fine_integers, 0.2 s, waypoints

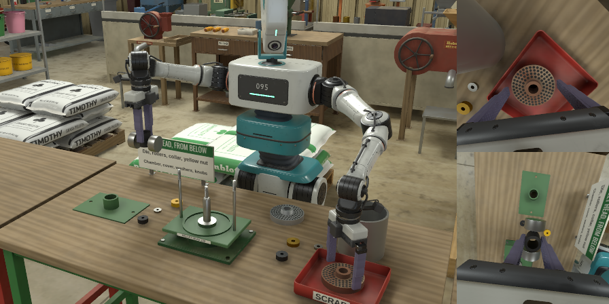R 515 -260 299, 0 0 -100, -100 -5 0, 40. L 565 468 38, 0 0 -100, 66 75 0, 128. Base. Camera 1768 793 879, -80 -47 -37, -50 87 -1
51476,-25993,29923,-22805,21596,-5,3980,56502,46778,3836,-11159,-29355,76,12800,0,0,0

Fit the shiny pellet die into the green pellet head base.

51371,-25944,30418,-22818,21586,-28,2971,55949,46282,6260,-11287,-29305,90,12800,1,-7,-3
